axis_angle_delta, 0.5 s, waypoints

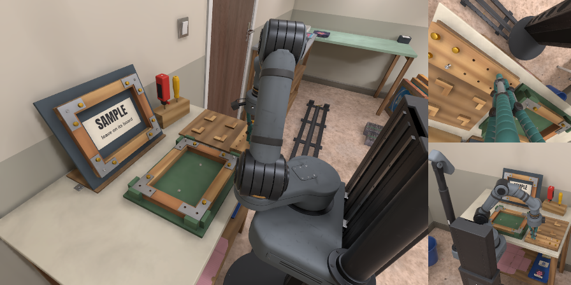R 288 -235 42, 0 0 -100, -99 16 -1, 8. Base. Camera 124 487 582, 32 -72 -62, -89 -46 7

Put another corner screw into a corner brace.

position: 0.3 6.2 4.9; rotation: 0.08 0.16 0.98 2.4; gripper: 0.5
base: 0.0 0.0 0.0
